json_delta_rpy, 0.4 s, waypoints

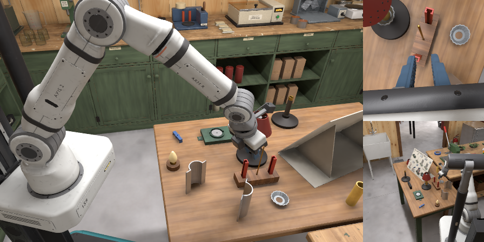R 650 183 165, 28 27 -92, 69 -72 0, 24. Base. Camera 570 -443 735, -18 78 -60, 98 22 -1

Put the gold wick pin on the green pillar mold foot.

{"arm": {"position": {"x": 38.7, "y": 38.7, "z": -66.0}, "rotation": {"roll": 0.1, "pitch": -0.2, "yaw": 0.0}}, "base": {"forward": 0.1, "left": 0.0, "turn_left": 0.0}}
